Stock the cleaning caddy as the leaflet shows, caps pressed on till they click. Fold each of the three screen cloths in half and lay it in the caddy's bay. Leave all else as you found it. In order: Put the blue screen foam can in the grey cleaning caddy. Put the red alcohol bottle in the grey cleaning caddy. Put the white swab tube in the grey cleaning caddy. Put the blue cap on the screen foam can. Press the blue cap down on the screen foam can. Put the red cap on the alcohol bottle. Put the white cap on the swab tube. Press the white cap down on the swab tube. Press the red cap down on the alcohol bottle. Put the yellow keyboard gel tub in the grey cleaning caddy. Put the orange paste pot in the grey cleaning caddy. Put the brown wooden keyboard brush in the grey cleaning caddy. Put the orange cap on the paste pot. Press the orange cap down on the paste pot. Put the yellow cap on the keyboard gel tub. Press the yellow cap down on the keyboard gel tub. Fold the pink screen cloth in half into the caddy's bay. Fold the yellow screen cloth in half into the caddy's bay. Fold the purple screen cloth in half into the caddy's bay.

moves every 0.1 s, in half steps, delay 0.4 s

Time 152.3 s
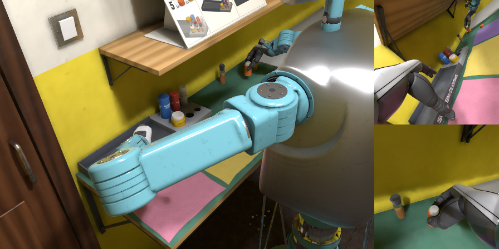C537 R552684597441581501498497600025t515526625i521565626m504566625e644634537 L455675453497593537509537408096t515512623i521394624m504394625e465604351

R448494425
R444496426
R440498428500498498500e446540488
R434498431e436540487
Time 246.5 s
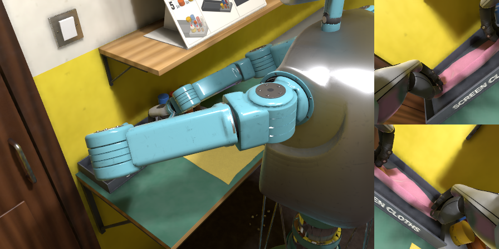C537 R459687493485599507427484567000t516544622i520559625m504559625e550634506 L426687457492599514573516433000t515456622i523445625m505446623e457606372

R516448484511500513500e499484512 L519450486511500513500
R518452482511500513500e499486510 L520452482511500513500
R522456481511500511500 L520454480511500511500
R524458479509500509500 L524458477509500511500
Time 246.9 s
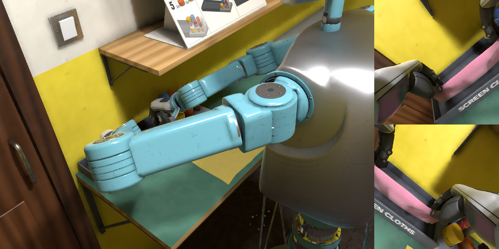C537 R461678491478597513429475565000t516544622i520559625m504559625e551633509 L428678455485597521571525435000t515456622i523445625m505446623e459605364

R525462475509500509500 L526462477507500509500
R525468475509500507500 L526468477507500507500
R526476477507500505500 L524476477507500507500
R520488482505500506500 L520488480505500506500
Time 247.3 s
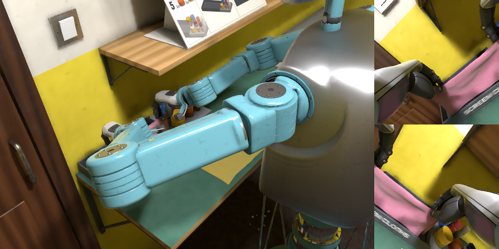C537 R465668487469593521431463563000t516544622i520559625m504559625e551630512 L432668452476593529569537437000t515456622i523445625m505446623e463604355

R517500486 L517500486
R511514491 L511516491
R505526493 L505526493
R504530496 L504528496
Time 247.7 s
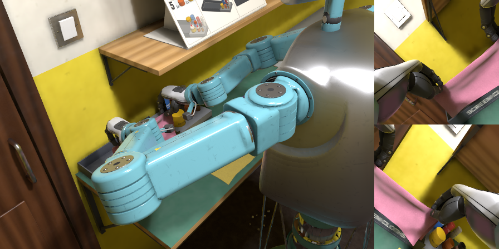C537 R470661483464589526434455560000t516544622i520559625m504559625e551630512 L437661447471589534566544440000t515456622i523445625m505446623e467604347

R502526498 L504526498
R502518500e505518493 L502520500
R502512500500502498500e507520493 L500514500
R500506500 L500506500
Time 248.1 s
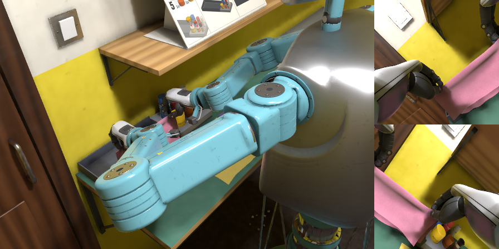C537 R472663480462589527434454560000t516544622i520559625m504559625e551632511 L440663445470589534566546440000t515456622i523445625m505446623e469605345

hold
hold
hold
hold
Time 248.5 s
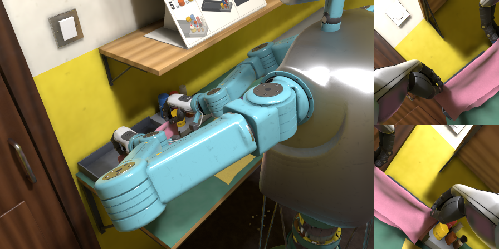C537 R473667480463589527434454560000t516544622i520559625m504559625e552635510 L440667444470589534566546440000t515456622i523445625m505446623e468606346

hold
hold
hold
hold
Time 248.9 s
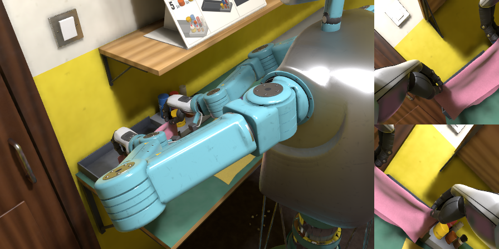C537 R473667480463589527434455560000t516544622i520559625m504559625e552636509 L440667444470589534566546440000t515456622i523445625m505446623e468606346

hold
hold
hold
hold
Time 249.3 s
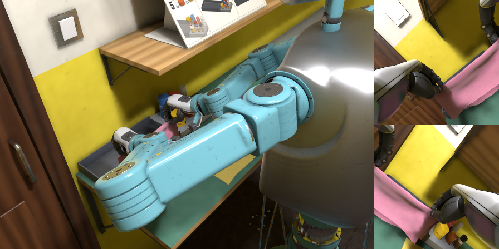C537 R473667480463589527434455560000t516544622i520559625m504559625e552636509 L440667444470589534566546440000t515456622i523445625m505446623e468606346

hold
hold
R496502504 L496502502
R493504509498498500500 L491504507500500498500
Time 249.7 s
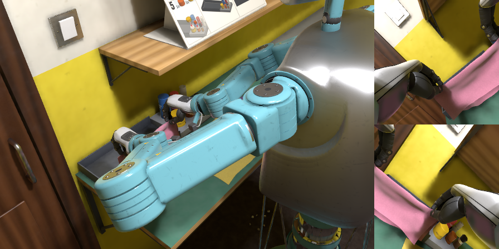C537 R473667480463589527434455560000t516544622i520559625m504559625e552636509 L440667444470589534566546440000t515456622i523445625m505446623e468606346

R485508514498498502500 L483508514502502498500e490498517
R478512521 L478510521e486498522
R473514525498498502500 L473514525502502498500e483502530
R469516530 L469518528e483506530
